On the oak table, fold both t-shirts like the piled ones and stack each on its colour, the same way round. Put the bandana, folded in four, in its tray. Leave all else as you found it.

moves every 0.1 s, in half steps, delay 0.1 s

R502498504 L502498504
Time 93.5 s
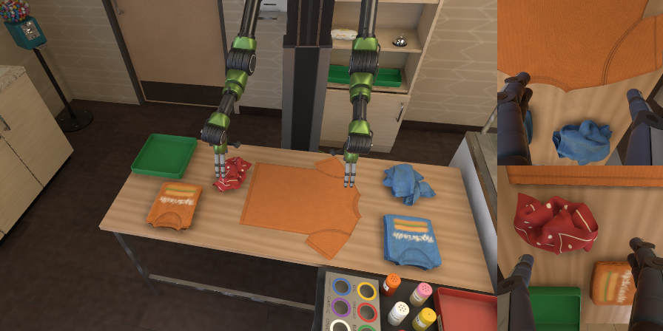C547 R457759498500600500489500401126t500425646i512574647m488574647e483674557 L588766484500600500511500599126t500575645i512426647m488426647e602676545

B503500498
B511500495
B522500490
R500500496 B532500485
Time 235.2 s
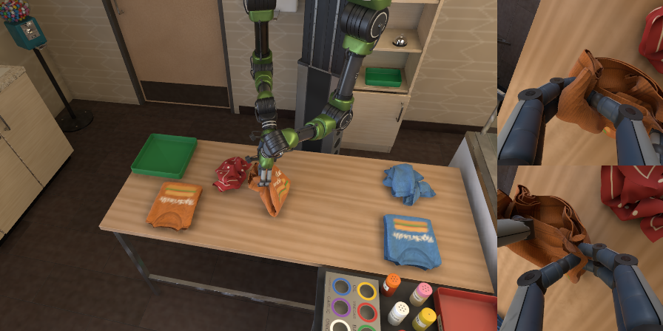C547 R501758495478591465460524588000t500493641i512505644m488505644e505719616 L498757467480594474477521595000t500507641i512490645m488491644e578719519

R504438478488480523500 L530438473492480523500
R504440476488480521500 L528442475492480523500
R502444476490480521500 L524444476494480523500
R500448476492482521500 L520450478496480522500
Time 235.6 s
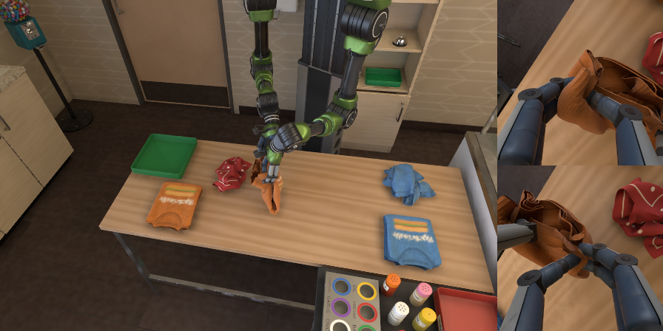C547 R501748491471585456447524582000t500493641i512505644m488505644e505719615 L502748462471590468464521591000t500507641i512490645m488491644e583720522

R500454478496482520500 L514454479498480520500
R498460478498482518500 L511458483498480520500
R496464476500482518500 L507462485500480518500
R492466477502482518500 L503464488500480518500
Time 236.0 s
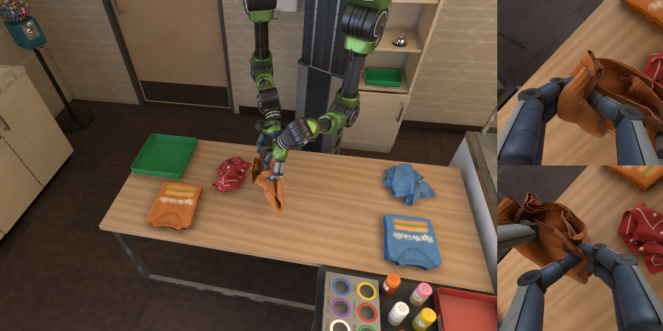C547 R501740487467580450437520575000t500493641i512505644m488505644e505719612 L504740458465586463452518586000t500507641i512490645m488491644e586720524

R492466479502480518500 L503468488500480518500
R488466479504480518500 L501468488502480520500
R488468479503480516500 L501468488502480520500
R486468477503482516500 L501468488502480520500
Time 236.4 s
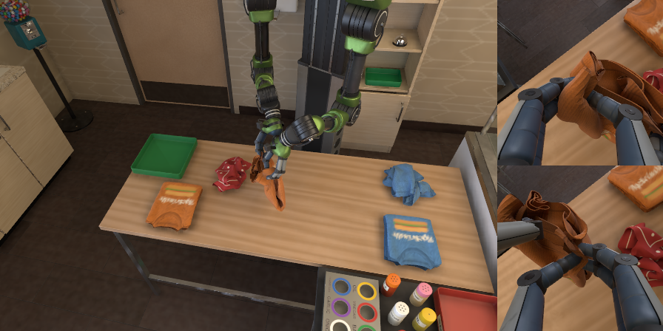C547 R500735483465577448428513568000t500493641i512505644m488505644e505720607 L505735456461582459442512580000t500506641i512490645m488491644e588720526

R484470477504482518500 L501470488502480520500
R482470478504482518500t500520488 L501472490504480520500i500521490
R480472478506482518500 L501472490504480520500
R478474478506480518500 L501474490506480518500
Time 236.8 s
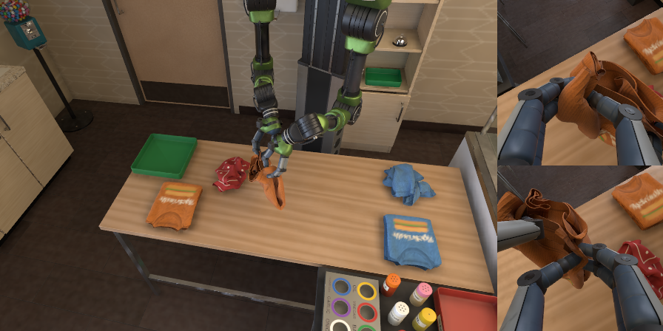C547 R497730479463575445420503560000t500493641i512505644m488505644e505720600 L505730453456578456431503573000t500506641i512489645m488491644e589720528

R476474478506480518500 L501474490506480518500
R474476478508480517500 L501476490506480518500
R474478478508480517500 L499478492506480520500
R470480479508482517500 L499480492508480519500
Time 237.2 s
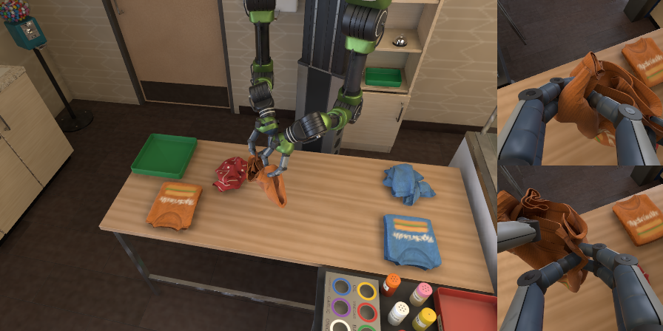C547 R493726476462573444414495552000t500493641i512505644m488505644e505720595 L505726452454576454425495566000t500506641i512490645m488491644e590720529

R470482481508482517500 L499484492508480519500
R468484479508480517500 L499484492510480517500
R466486479510480517500 L499486494510480517500
R466490477510480517500 L499488494512480517500
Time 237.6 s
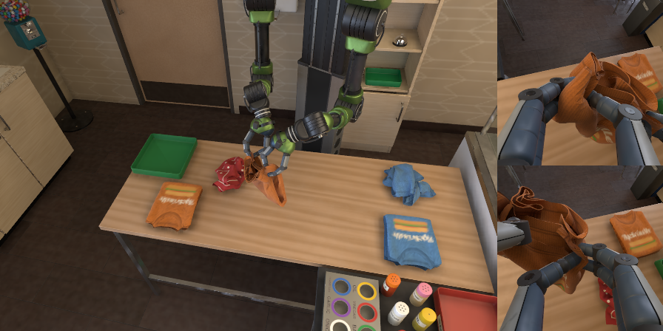C547 R488723471461572443410483541000t500493641i512505644m488505644e503719586 L504723450452573452419483556000t500506640i512490645m488491644e592720532

R466492479510480517500 L499492494512480517500
R475494486
R485494493505492508500
hold
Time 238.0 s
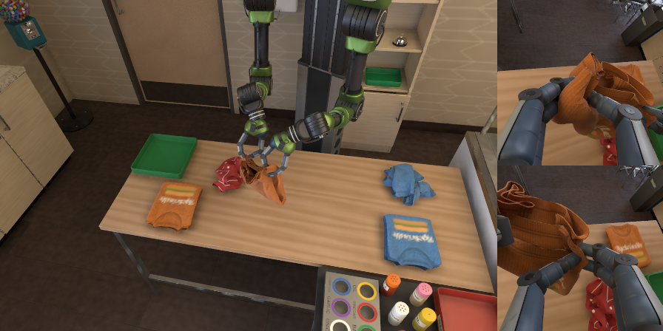C547 R483723468460571442409475531000t500493641i512505644m488505644e502718581 L504722449451572451416474547000t500506640i512490645m488491644e592720533

L502498502
hold
hold
R500500502
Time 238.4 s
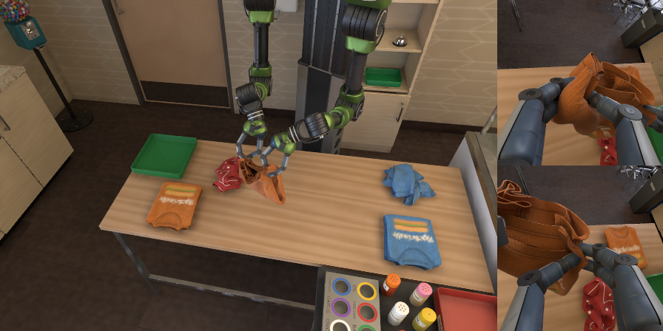C547 R482722468460572443408473530000t500493641i512505644m488505644e502718580 L504722449450572451415473546000t500506640i512490645m488491644e593720533

hold
hold
hold
hold
hold
